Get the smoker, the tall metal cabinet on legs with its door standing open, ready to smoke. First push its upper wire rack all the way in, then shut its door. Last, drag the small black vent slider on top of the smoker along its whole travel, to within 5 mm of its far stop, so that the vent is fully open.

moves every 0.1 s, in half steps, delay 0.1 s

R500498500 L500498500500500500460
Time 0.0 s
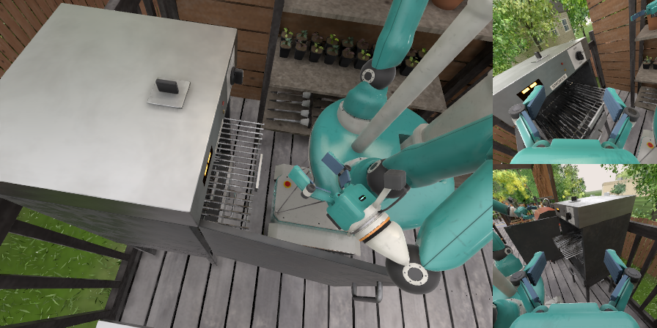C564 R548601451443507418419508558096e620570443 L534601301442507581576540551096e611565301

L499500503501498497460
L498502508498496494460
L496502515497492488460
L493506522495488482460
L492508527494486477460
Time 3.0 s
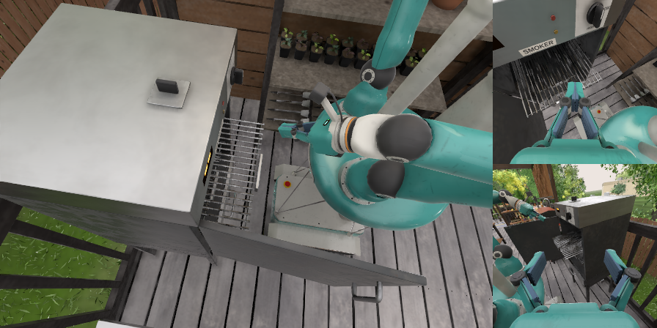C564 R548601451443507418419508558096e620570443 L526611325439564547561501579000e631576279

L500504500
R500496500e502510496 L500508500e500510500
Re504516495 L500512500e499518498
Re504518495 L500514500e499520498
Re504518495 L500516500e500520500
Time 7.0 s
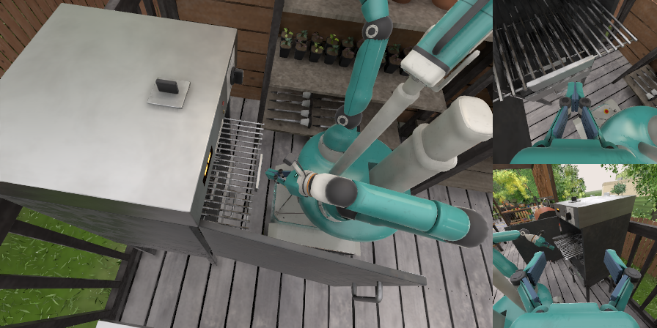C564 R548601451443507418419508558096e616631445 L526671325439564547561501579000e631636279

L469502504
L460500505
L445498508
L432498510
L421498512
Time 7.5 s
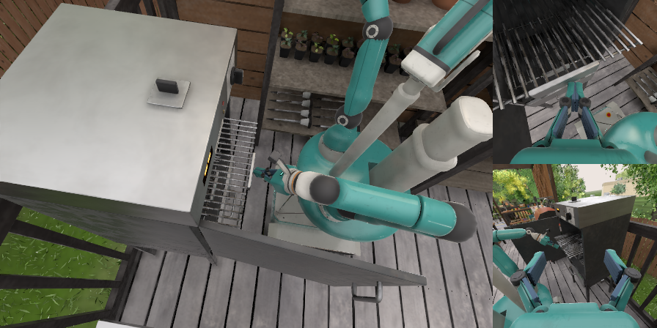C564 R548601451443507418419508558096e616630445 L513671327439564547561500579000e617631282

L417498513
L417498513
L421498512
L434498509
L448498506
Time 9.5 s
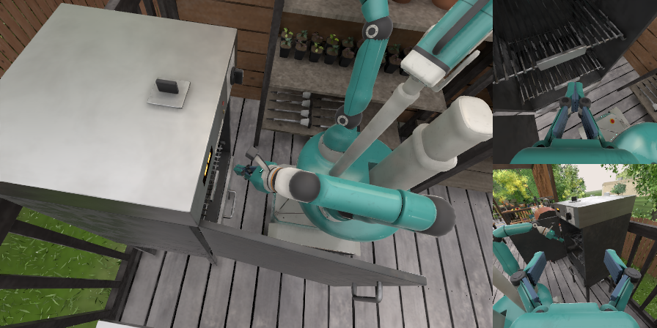C564 R548601451443507418419508558096e616631445 L504662323437564545558500581000e608629284

L554422441498488497500
L542416440498486497500
L530412438499484496500
L525410437499484496500
L524410435498484497500
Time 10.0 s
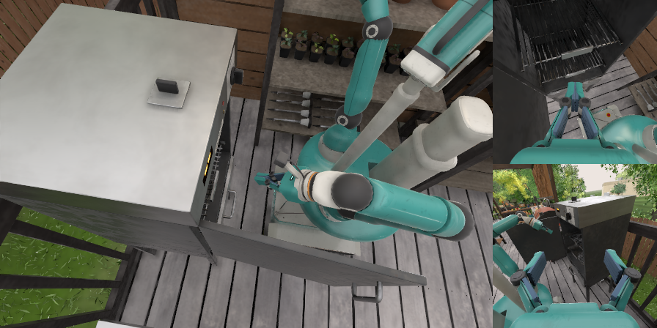C564 R548601451443507418419508558096e616630445 L516638306434566536547499588000e619632282

L523412431498482497500
L524418425499482498500
L524426418499480498500
L524434411498480497500
L521446403499480496500
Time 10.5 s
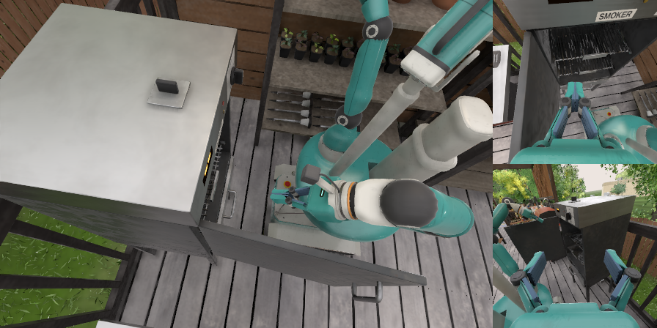C564 R549601451443507418419508558096e616630445 L522619288430568525533499594000e614630283

L520458397499478496500
L521472392498478497500
L519486393498480497500
L516512407498482497500
L511534427498486497500
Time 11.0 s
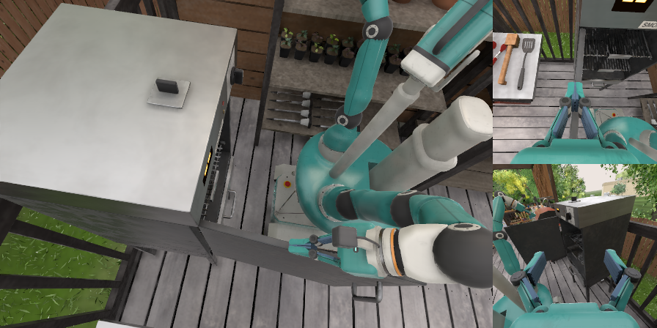C564 R548601451443507418419508558096e616630445 L528612261429570511515499599000e599628286

R503498501 L510546457
L505550482497496499500
L502546496
L502534499500498500500
L502518499
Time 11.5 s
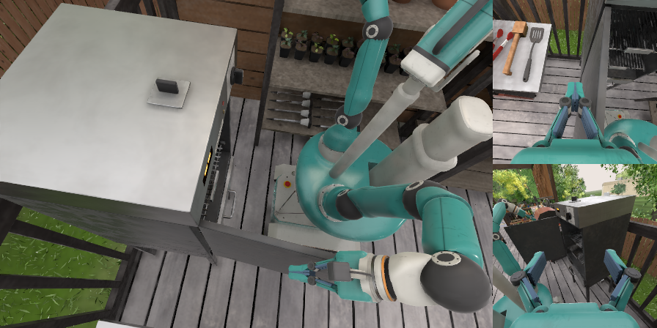C564 R549601451443507418419508558096e616630445 L529624253429571507510500599000e607627291

L502506499
hold
hold
hold
hold
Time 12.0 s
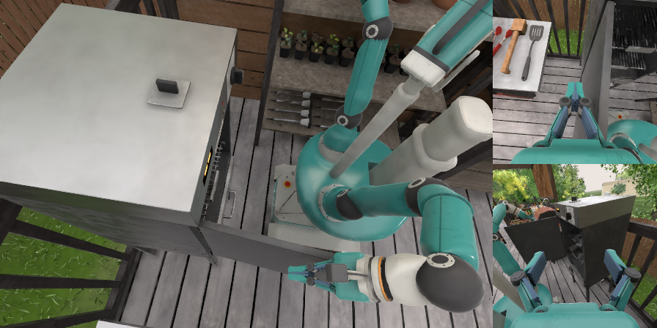C564 R549601451443507418419508558096e616630445 L529626253429571507510500600000e609626293

L498496501
hold
hold
hold
L505498511
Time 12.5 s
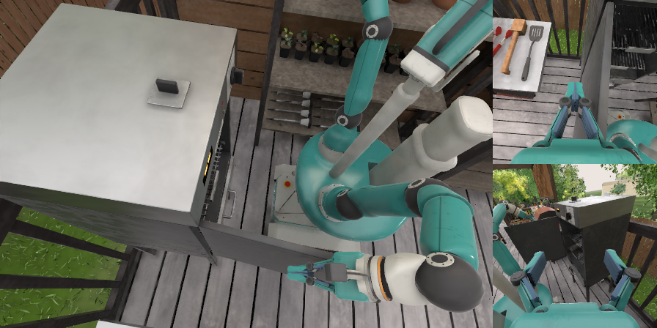C564 R549601451443507418419508558096e616630445 L529626253429571507510500600000e609626293

L508498526500504500500
L515496543498510501500
L517498554500518500500
L517498561501522502500
L513498561501520502500
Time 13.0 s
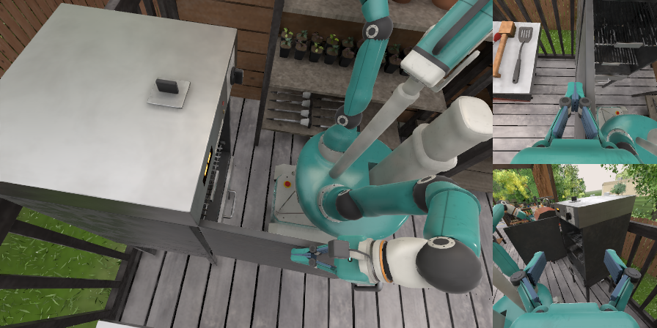C564 R548601451443507418419508558096e616630445 L532626263430570513519500598000e614626295

L506498552500518500500
L502498542500518500500
L498498533501516502500
L496498527501512502500
L497498521500510500500
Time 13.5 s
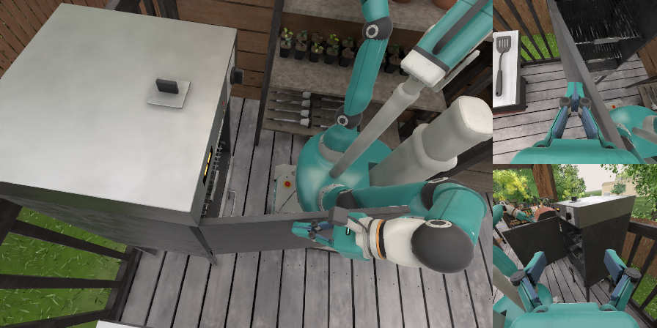C564 R549601451443507418419508558096e616630445 L533626275432569525535500594000e620628293

L497498517500508500500
hold
hold
hold
hold
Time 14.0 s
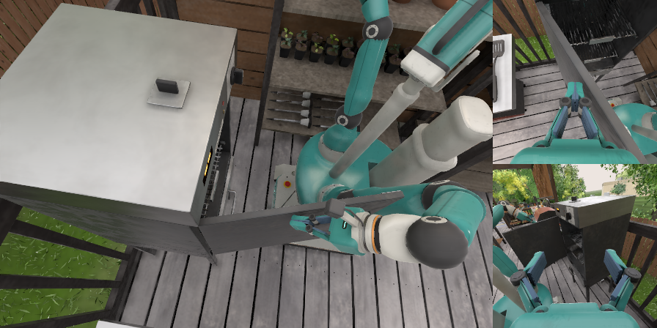C564 R549601451443507418419508558096e616630445 L532626277433570527538500593000e620628292

L499498503500502500500
L498498508500504500500
L498498511500504500500
L499498513500506500500
L496498512500506500500
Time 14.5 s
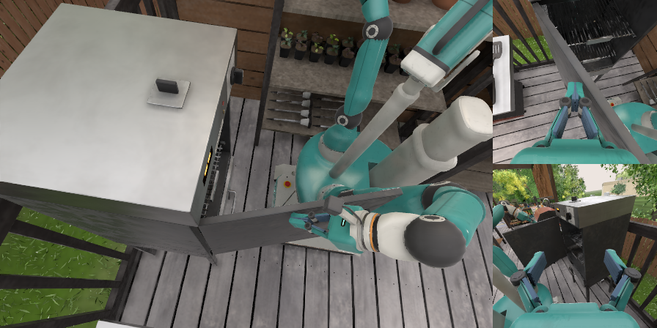C564 R549601451443507418419508558096e616630445 L532626279434570529540500592000e620628292

L496498512501506502500
L496498512
L498498511500504500500
L498496511500506500500
L495498511500506500500
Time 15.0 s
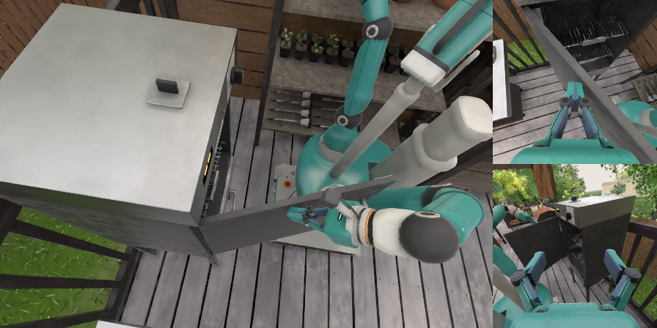C564 R549601451443507418419508558096e616630445 L531626282435569532545500589000e620629291

L495498511500506500500
L496498512500506500500
L495498511
L496498512500504500500
L496498512
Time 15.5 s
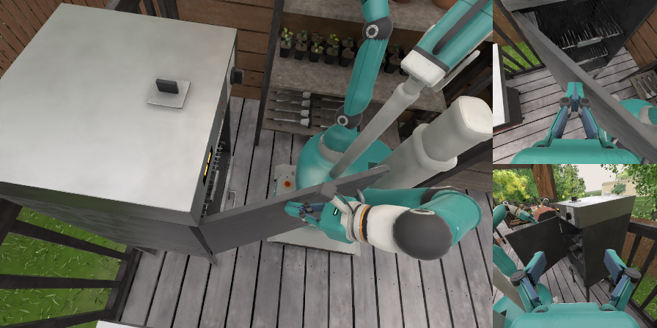C564 R549601451443507418419508558096e616630445 L530626285437569535549501587000e619629289

L495498511
L497498509501502502500
hold
hold
L491498516500502500500
